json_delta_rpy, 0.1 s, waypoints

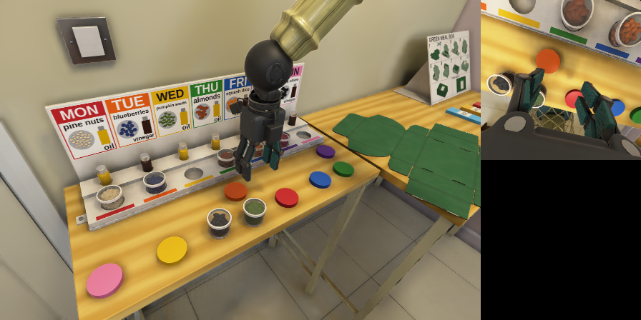R 654 -73 958, 0 0 -100, -26 -97 0, 68. Base. Camera 389 300 1328, 51 -60 -62, -73 -68 5

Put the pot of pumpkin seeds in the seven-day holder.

{"arm": {"position": {"x": -48.1, "y": 55.8, "z": -15.8}, "rotation": {"roll": 0.3, "pitch": 0.2, "yaw": -0.2}}, "base": {"forward": 0.1, "left": 0.0, "turn_left": 0.1}}
